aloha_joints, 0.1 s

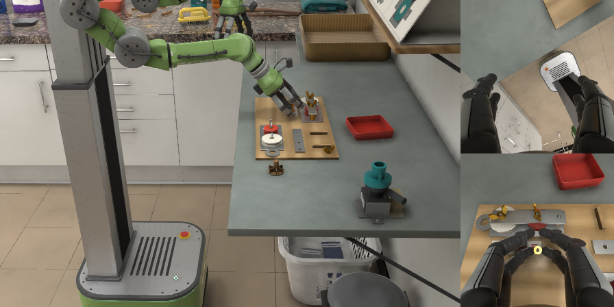R joints -15 -38 71 58 154 60 -90, 555 -106 35, 65 3 -76, 4 -100 0, 5, tips 18 -11 146, 18 11 146, -18 14 147, -18 -13 147. L joints -10 -55 95 78 73 -161 140, 362 145 167, 0 -2 -100, -52 -85 2, 126, tips 18 74 147, 18 -74 147, -18 -74 147, -18 74 147. Torso joints 805. Base. Camera 458 -1664 726, -6 88 -48, 100 5 -3
[-0.167, -0.963, 1.652, 1.366, 1.266, -2.805, 2.441, 1.00, 0.018, 0.074, 0.147, 0.018, -0.074, 0.147, -0.018, -0.074, 0.147, -0.018, 0.074, 0.147, -0.261, -0.668, 1.238, 1.018, 2.684, 1.051, -1.575, 0.04, 0.018, -0.011, 0.146, 0.018, 0.011, 0.146, -0.018, 0.014, 0.147, -0.018, -0.013, 0.147, 0.805, 0.000, 0.000, 0.000]

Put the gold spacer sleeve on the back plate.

[-0.167, -0.964, 1.652, 1.366, 1.266, -2.805, 2.441, 1.00, 0.018, 0.074, 0.147, 0.018, -0.074, 0.147, -0.018, -0.074, 0.147, -0.018, 0.074, 0.147, -0.258, -0.678, 1.251, 1.027, 2.683, 1.066, -1.586, 0.02, 0.018, -0.011, 0.147, 0.018, 0.011, 0.147, -0.018, 0.010, 0.147, -0.018, -0.010, 0.147, 0.805, 0.000, 0.000, 0.000]
